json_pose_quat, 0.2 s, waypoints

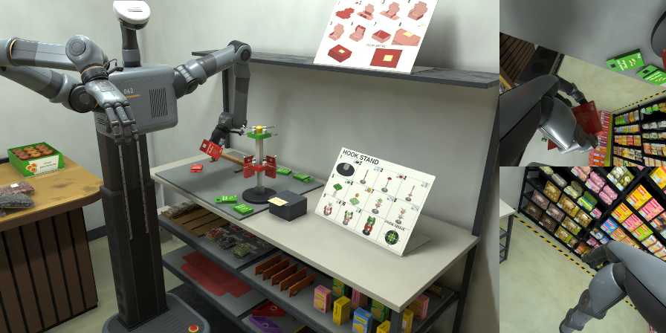R 524 -303 520, 0 0 -100, 100 0 0, 96, tips 17 -13 122, 29 106 123, 6 107 125, -18 107 121. L 89 344 217, 75 -67 1, 38 43 82, 32, tips 16 -13 124, 26 -79 125, 6 -45 64, -14 -42 57. Base. Camera 1494 -754 806, -69 64 -35, 68 73 -1
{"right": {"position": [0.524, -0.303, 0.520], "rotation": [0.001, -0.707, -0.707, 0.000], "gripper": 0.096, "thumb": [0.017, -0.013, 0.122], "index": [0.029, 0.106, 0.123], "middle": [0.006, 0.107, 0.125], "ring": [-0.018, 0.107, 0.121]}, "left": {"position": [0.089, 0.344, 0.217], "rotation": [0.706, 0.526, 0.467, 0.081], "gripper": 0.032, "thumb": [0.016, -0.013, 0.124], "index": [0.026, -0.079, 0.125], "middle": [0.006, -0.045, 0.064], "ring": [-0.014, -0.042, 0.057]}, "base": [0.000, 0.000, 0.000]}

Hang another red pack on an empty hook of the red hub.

{"right": {"position": [0.525, -0.303, 0.520]}, "left": {"position": [0.100, 0.333, 0.218], "rotation": [0.730, 0.394, 0.551, 0.095], "gripper": 0.017, "thumb": [0.017, -0.023, 0.123], "index": [0.025, -0.068, 0.124], "ring": [-0.013, -0.042, 0.057]}}
